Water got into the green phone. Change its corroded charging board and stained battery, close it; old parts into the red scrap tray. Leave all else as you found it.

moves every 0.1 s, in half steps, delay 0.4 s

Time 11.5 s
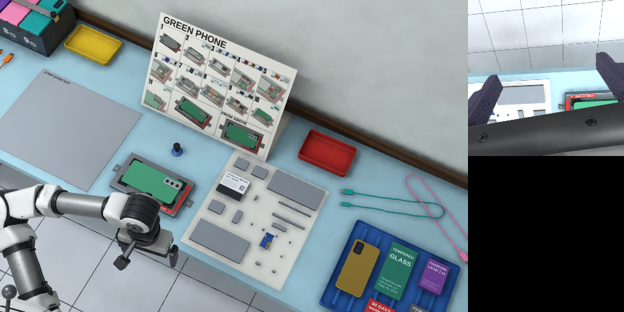C560 R467859391500600501405500531110e386836409

hold
B502502499
B506507496
B513515491
B519523487
B524529484
B529533481
B532537478
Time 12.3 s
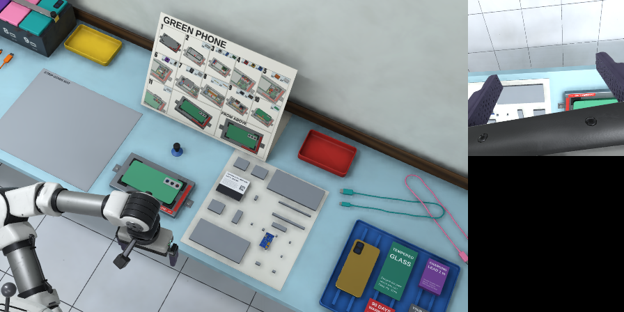C560 R467858395500600501405500532110e385836412

B534539477
B534539477
B533538478
B531535479
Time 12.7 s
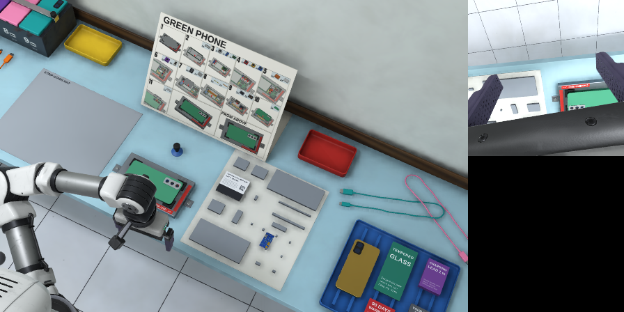C560 R464858406500600501407500537110e384836429

B527531481
B523526484
B517521488
B511514493
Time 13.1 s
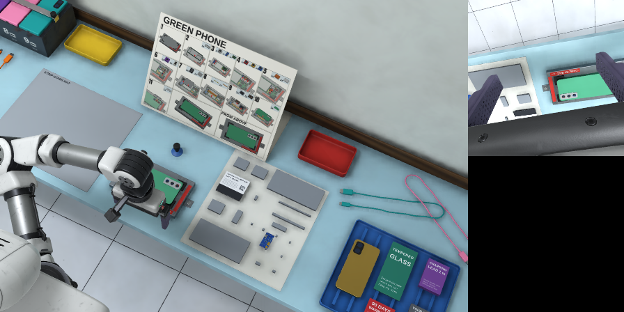C560 R461859420500600501410500543110e383836448

hold
hold
hold
hold
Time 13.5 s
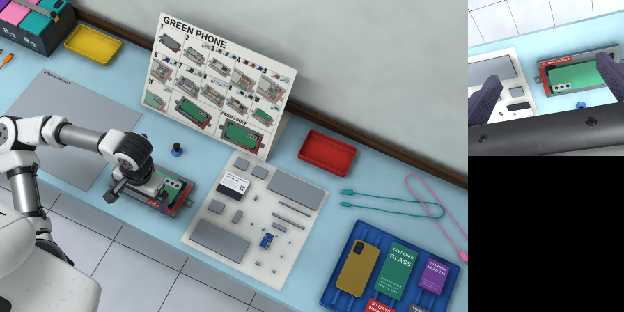C560 R460859429500600500412500547110e383836460

hold
hold
R506498513500492500500e489480490
R516496531500478500500e482460481
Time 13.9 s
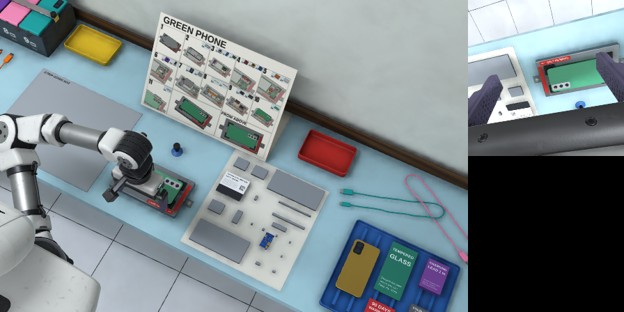C560 R461859428500600501411500546110e383836459

R525496550500458500500e487456480
R533498565500440500460e498462484
R537504578500430500460
R541510583500428500460
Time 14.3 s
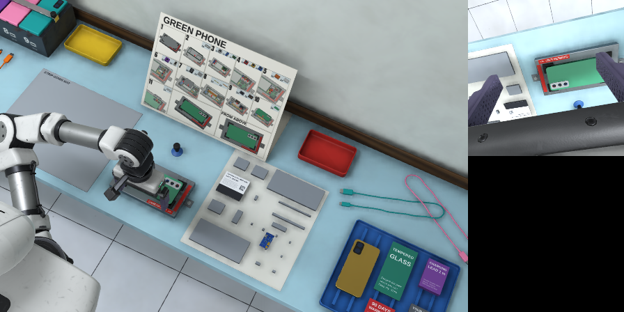C560 R462858431500600501408500540110e381832458

R543520581500428500500
R539534578502428500460
R531556563502428498460
R524572546502428498460
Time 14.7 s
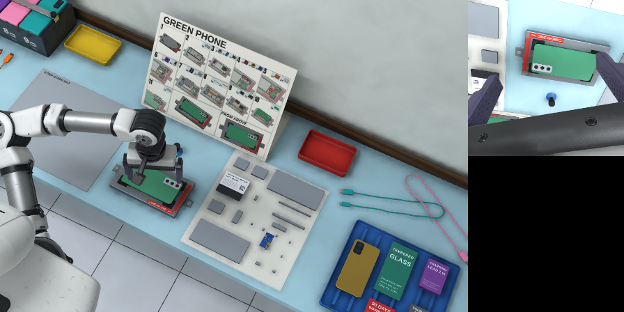C560 R470859447499600500400499493102e383825455

R514580528500428500460e506534517
R508578513500430500462e501542518
R505562505500438500500
R502542500502452500500
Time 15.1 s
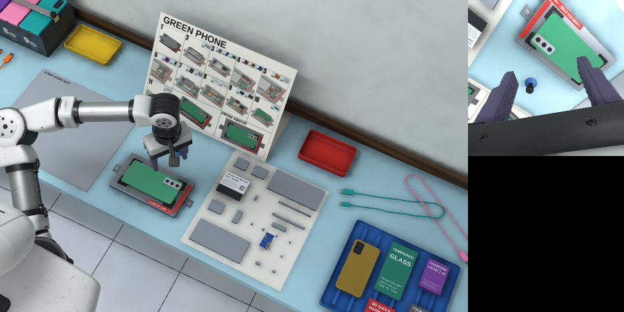C560 R477870460500600500418500443064e387824456

R500522500502472498500
R500512500
R500504500
hold
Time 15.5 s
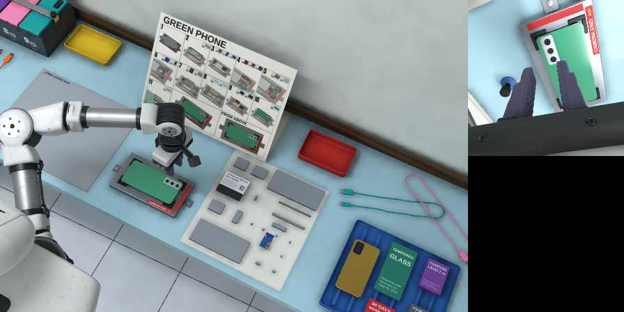C560 R478883462499600500451500413026e387830458

hold
R496516499
R492536497498502502500
R490554497
R490562497500502500500
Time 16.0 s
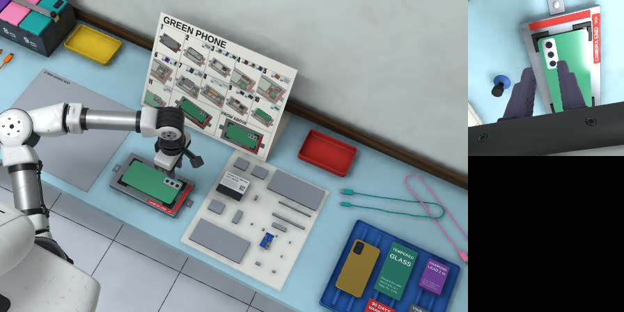C560 R478884462500600501455501411026e386830458

R494556499
R496542499500502500500
R500524500
R500514500
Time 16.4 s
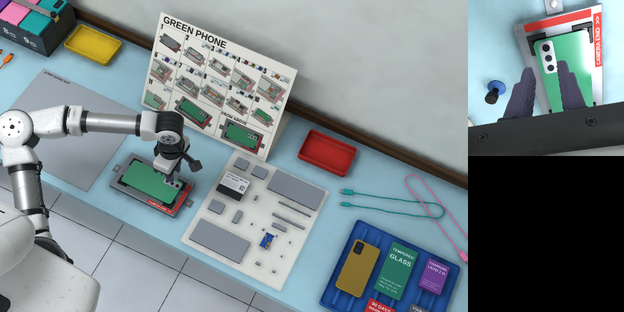C560 R476895462500600500454500411026e385834460

R500508500
R500506500
R500506500
hold
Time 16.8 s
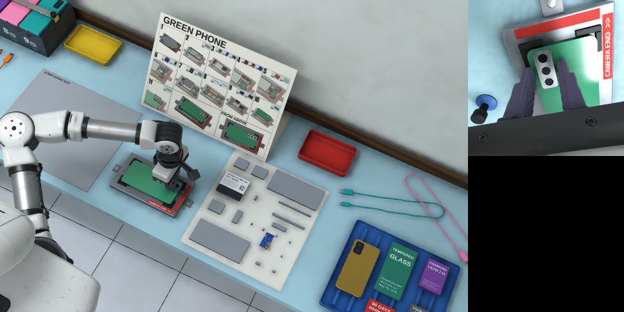C560 R476901462500600500453500412026e385837460

hold
R500506500498500500494
hold
hold
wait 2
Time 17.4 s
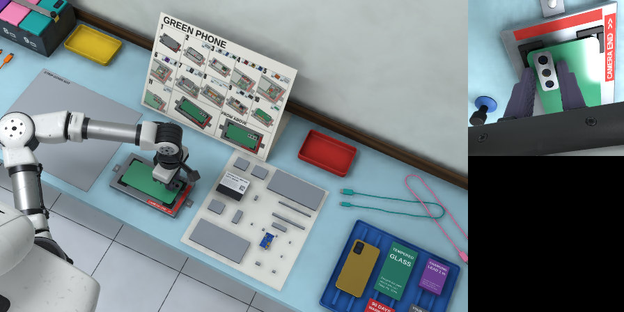C560 R476901462500600500453500412026e385838460

R498506498500500500494
hold
R500506498498500502494
R500504500498498502500
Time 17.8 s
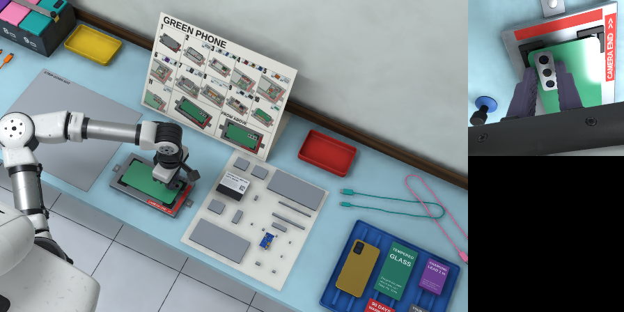C560 R476901462500600500453500412021e385838460

R500500500498496500500
R500496500500494500500
R500496500500492500500
R500496500500494500500
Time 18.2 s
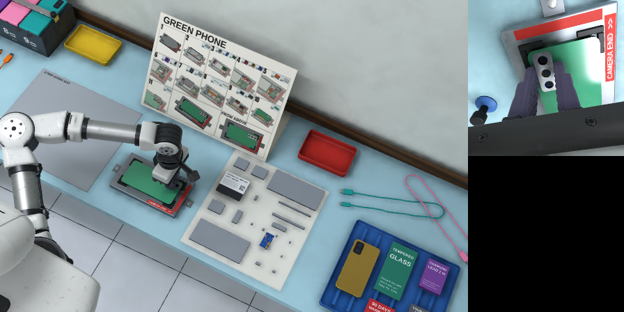C560 R476901462500600500453500412020e385837460

R500496500
R500496500
hold
hold
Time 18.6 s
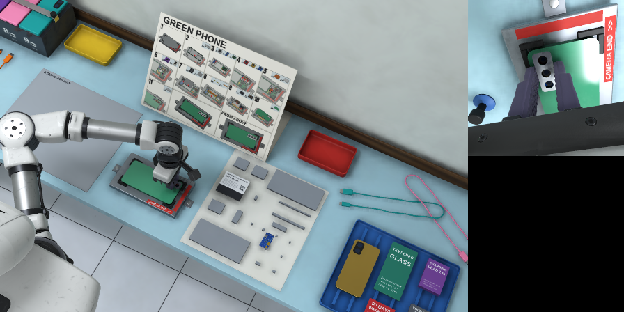C560 R476901462500600500457500410019e385837460

hold
R500490500
R496480499
R481478505
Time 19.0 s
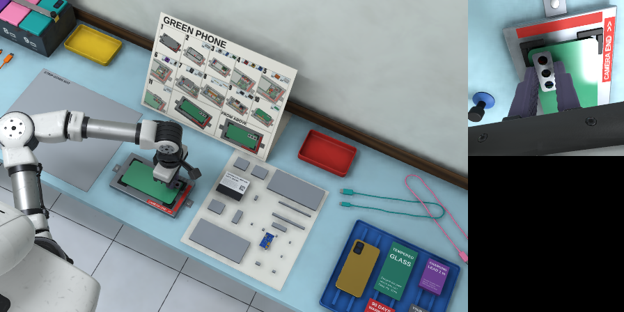C560 R476900462500600500457500410019e385837460

R462484513
R434490523
R413494530500502500500
R400498534
R394500535500502500500
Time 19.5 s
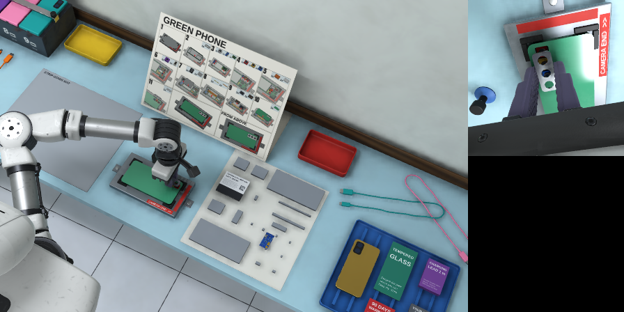C560 R472896463500600500457500409019e381835458

R392502537
R394504535500502502500
R394508535
R396512536500502500500
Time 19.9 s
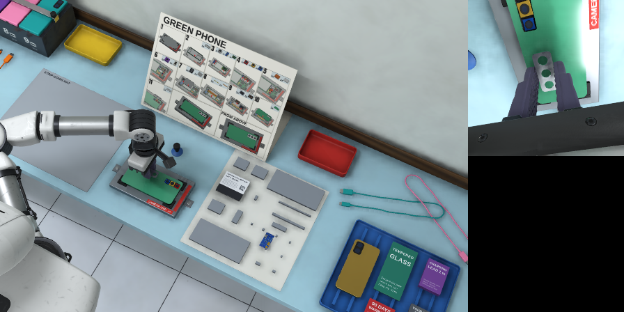C560 R454895469500600500457500410019e362837450

R402522535500502500500
R415534528502502500500
R445542518502502500500
R475540508
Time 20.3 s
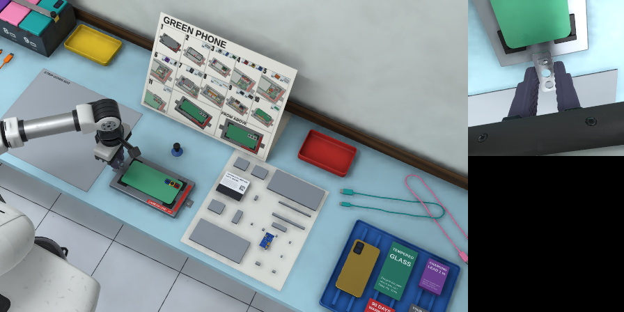C560 R431897477500600499455499411019e346841439

R493530503
R500516500
R502506500
R502504500500500500514
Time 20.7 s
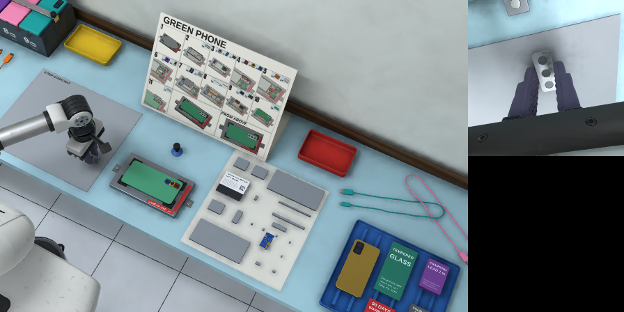C560 R416905482500600500454500411019e339846433

R500502500500500500506
hold
hold
hold
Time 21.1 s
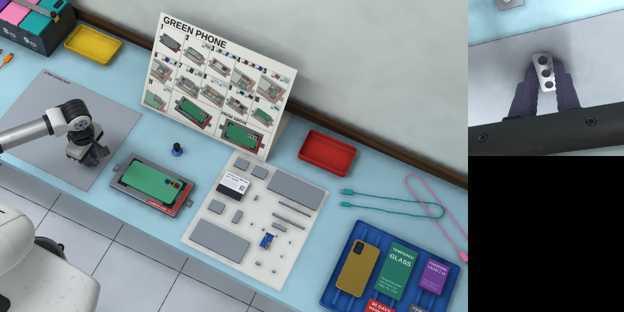C560 R416907482500600500454500411019e339847433

hold
hold
hold
hold
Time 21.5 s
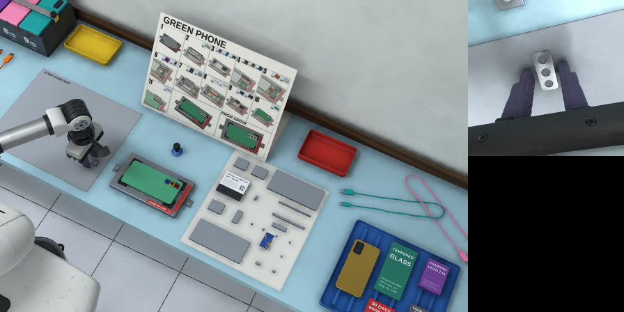C560 R416907482500600500454500411026e339847433

R500490500
R502476498500502500500
R508464497500510500500
R519460495500520500500
R547464484500540500500
R574470474500560500475
R595482469500570500500
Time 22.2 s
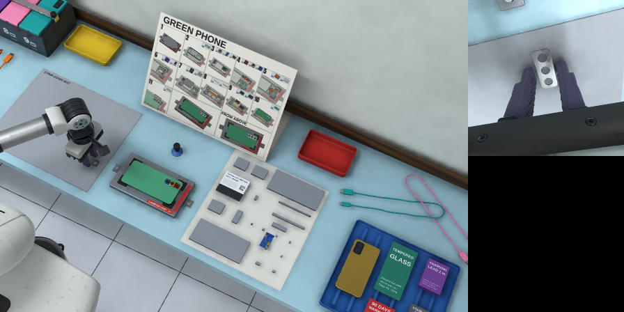C560 R416903482500600500451500413025e339845433

R602490466500572500500
R604494464500572500500
R604496464500572500500
R604498464500572498500
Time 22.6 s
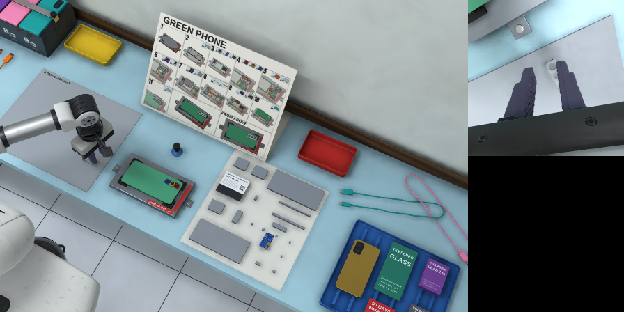C560 R428896478500600500426500433025e347843441

R602500466498570498500
R600502468500570500500
R593504469500568500500
R574504474500560498500
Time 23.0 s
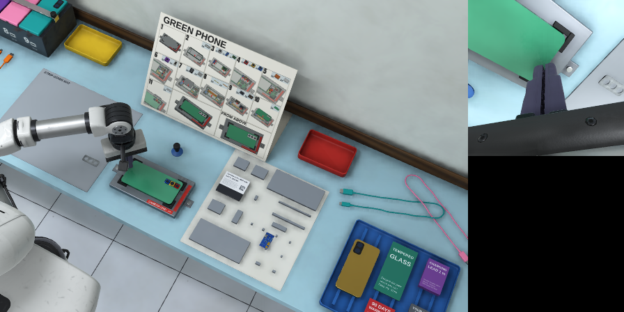C560 R450895471499600500402499480000e364843453

R551504483500548498500
R525506492500528498500
R508506497
hold
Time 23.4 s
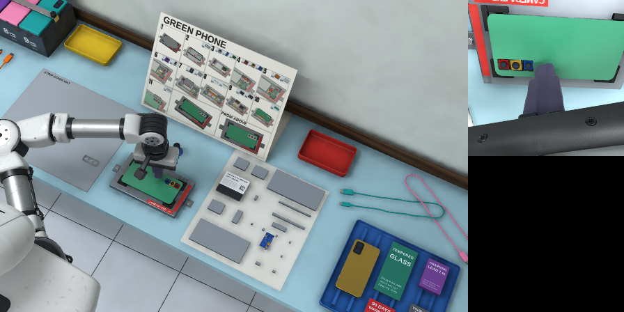C560 R472896463500600500406500535000e382845461

R500502500500500500500
hold
R500500500
R498500500
